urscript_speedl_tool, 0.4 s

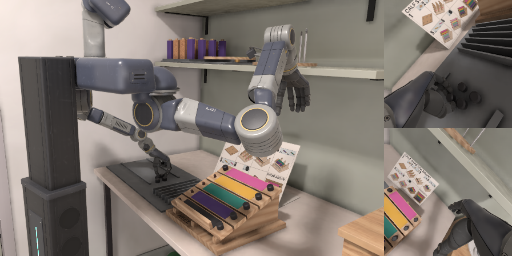R 296 151 981, 0 100 0, 66 0 75, 96, tips 15 -12 123, 21 106 124, 4 106 125, -13 107 122, -28 104 102. L -141 576 1533, 0 100 0, -97 0 -24, 21, tips 15 -28 124, 23 -64 125, 6 -63 126, -10 -40 66, -22 -39 60. Base. Camera 604, 0 21 98, 100 -2 0

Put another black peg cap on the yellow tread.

speedl(in_tool([0.000, 0.000, 0.000, 0.00, 0.00, 0.00]), a=5) # right
rq_move(0) # right
set_thumb([0.000, 0.000, 0.000]) # right
set_index([0.000, 0.000, 0.000]) # right
set_middle([0.000, 0.000, 0.000]) # right
set_ring([0.000, 0.000, 0.000]) # right
set_little([0.000, 0.000, 0.000]) # right
speedl(in_tool([0.020, -0.008, -0.064, 0.02, 0.00, 0.00]), a=5) # left
rq_move(251) # left
set_thumb([0.003, -0.042, -0.014]) # left
set_index([-0.002, 0.018, -0.007]) # left
set_middle([0.000, 0.020, -0.009]) # left
set_ring([0.000, 0.000, -0.008]) # left
set_little([0.002, 0.000, -0.008]) # left
set_base([0.000, 0.000, 0.000])
